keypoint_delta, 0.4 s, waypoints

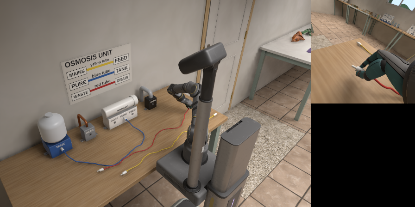R 265 1022 1455, 19 91 36, 86 2 -51, 3, tips 13 28 104, 13 50 106, 6 38 53. Base. Camera 1074, 1 56 83, 100 -2 0

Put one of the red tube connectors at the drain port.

R458488491463502497460503513t503526489i505475488m500500500 B500500500
